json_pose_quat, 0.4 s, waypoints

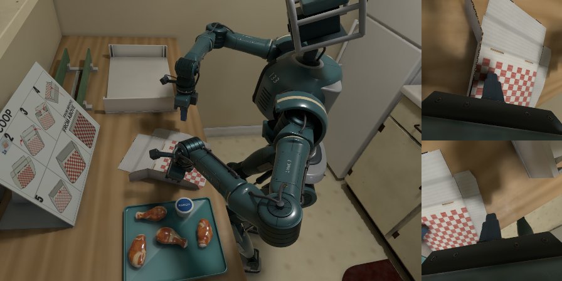R 403 55 67, -1 -1 -100, -2 -100 1, 0. L 386 278 17, 35 -32 -88, -1 -94 33, 0. Base. Camera 225 865 737, 6 -73 -68, -98 -18 12
{"right": {"position": [0.403, 0.055, 0.067], "rotation": [0.004, 1.000, -0.008, -0.003], "gripper": 0.000}, "left": {"position": [0.386, 0.278, 0.017], "rotation": [0.168, 0.969, 0.025, 0.178], "gripper": 0.000}, "base": [0.000, 0.000, 0.000]}

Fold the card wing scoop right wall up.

{"right": {"position": [0.403, 0.054, 0.045], "rotation": [0.005, 1.000, -0.009, -0.003]}, "left": {"position": [0.386, 0.278, 0.008], "rotation": [0.166, 0.971, 0.022, 0.170], "gripper": 0.001}}
